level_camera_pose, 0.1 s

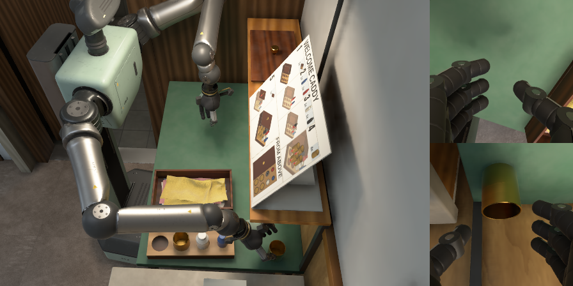R 180 1159 494, 64 77 5, -7 -1 100, 66, tips 0 -42 145, 23 41 147, 0 41 147, -23 41 147. L -20 1092 990, 0 100 0, 31 0 -95, 26, tips 0 22 145, 23 -21 147, 0 -21 147, -23 -21 146. Base. Camera 2065, 0 78 62, 100 0 0
R545790373564577505493499600066t500500500i500500500m500500500r500500500 L495773497500600500531500405026t500500500i500500500m500500500r500500500 B500500500

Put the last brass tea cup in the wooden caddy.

hold
